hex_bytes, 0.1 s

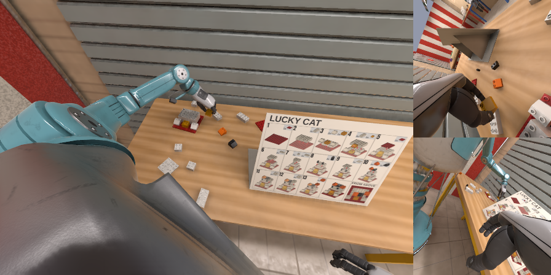R 355 508 -45, -10 98 14, -57 -17 81, 60, tips 15 10 125, 21 84 126, 4 85 125. L 12 491 542, 16 93 33, -90 0 44, 15, tips 15 -26 124, 15 -67 125, 7 -44 63. Base. Head 45 52. Camera 588, 0 79 61, 100 0 0

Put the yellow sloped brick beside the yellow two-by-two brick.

800800800800800800612800800800800800800800800800800800800800800800FF780080080080080080080080080073E86487A800800
